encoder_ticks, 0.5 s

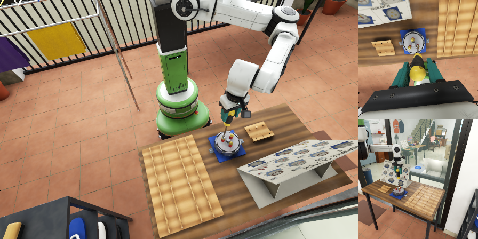R joints -65 80 93 113 -80 -92 127, 714 52 274, -2 0 -100, 9 -100 0, 44. Torso joints 589. Base. Camera 1072 -222 884, -55 10 -83, 28 96 -7
1307,2958,3107,3333,1132,1006,3490,44,589,0,0,2048

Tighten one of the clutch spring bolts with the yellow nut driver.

1299,2912,3065,3344,1167,952,2757,44,589,0,0,2048
